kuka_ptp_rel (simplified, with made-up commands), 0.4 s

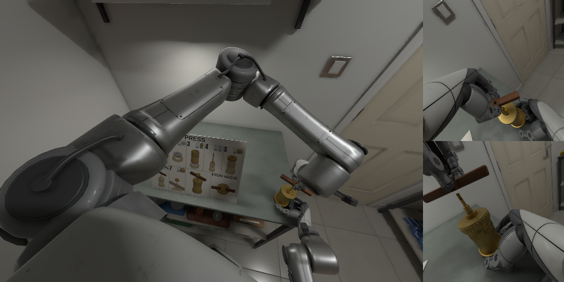R joints -13 15 -29 114 -1 -31 79, 504 -107 15, 35 77 -53, 91 -42 -1, 37, tips 13 15 134, 17 88 135, 7 48 68, -11 46 60. L joints 96 18 -92 101 -124 81 -68, 509 -104 171, 0 0 -100, -100 -2 0, 16, tips 16 -34 134, 26 -65 135, 7 -67 135, -11 -47 60. Torso joints 843. Base. Head 32 47. Camera 121 41 682, 58 36 -73, 53 -85 0

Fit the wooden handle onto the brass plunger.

R: GRIP(22.0)
L: PTP_REL {A1 0.00, A2 0.22, A3 -0.05, A4 0.36, A5 -0.04, A6 0.04, A7 0.14}
L: GRIP(1.1)
